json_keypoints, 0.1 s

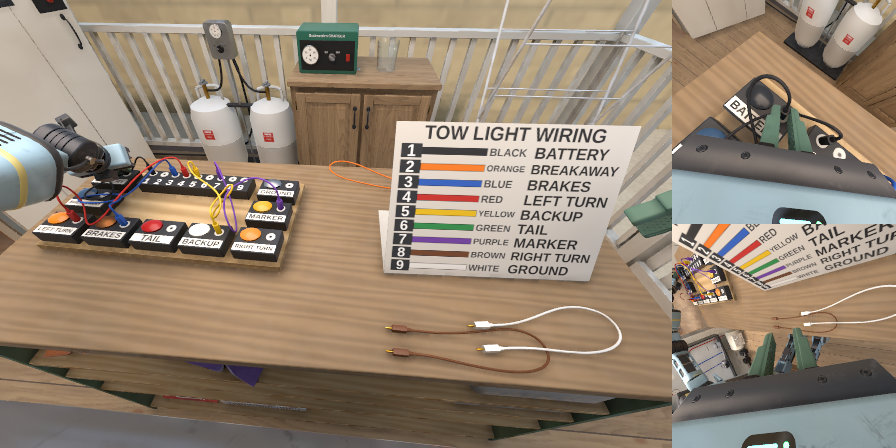R 421 -344 1119, 10 58 -81, 3 -82 -58, 26. L 709 617 935, 65 33 -69, 47 -88 1, 12. Base. Head 5 47. Camera 174 4 1346, 68 6 -73, 8 -100 0
{"right": {"points": [409.2, -412.9, 1216.7, 420.5, -325.0, 1132.6, 422.0, -362.2, 1106.3]}, "left": {"points": [631.6, 576.8, 1017.7, 716.7, 602.6, 935.6, 701.7, 631.0, 935.3]}, "base": [0.0, 0.0, 0.000], "head": [0.083, 0.822]}

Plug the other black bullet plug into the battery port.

{"right": {"points": [411.7, -410.7, 1216.8, 422.9, -323.0, 1132.5, 424.4, -360.2, 1106.3]}, "left": {"points": [633.4, 577.2, 1004.1, 714.0, 608.0, 920.1, 704.7, 625.6, 920.0]}, "base": [0.3, 0.0, 0.000]}
